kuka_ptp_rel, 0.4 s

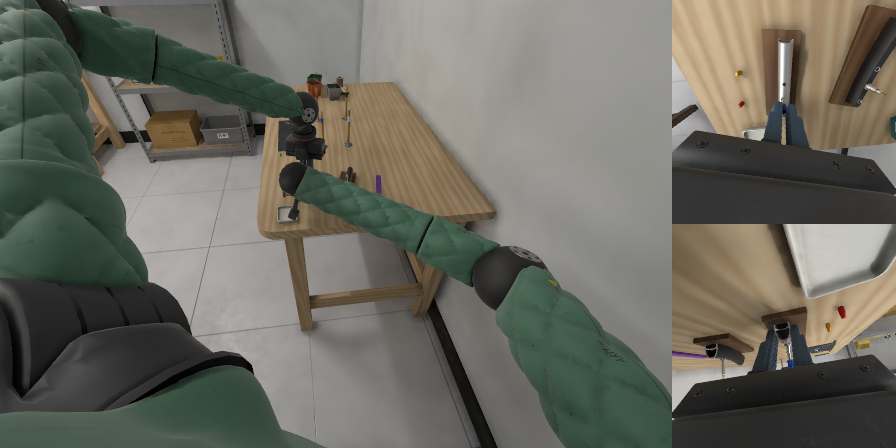R joints 66 -18 -89 74 26 -71 66, 685 541 29, 59 36 -72, -53 85 -1, 19. L joints -52 116 29 103 100 -62 -132, 712 557 76, 0 0 -100, 34 -94 0, 7. Torso joints 638. Camera 130 55 601, 59 40 -70, 56 -83 0

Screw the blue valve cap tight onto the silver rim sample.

R: GRIP(0.2)
L: PTP_REL {A1 -0.69, A2 -0.30, A3 0.95, A4 -0.02, A5 -0.38, A6 -0.43, A7 -18.31}
L: GRIP(4.8)
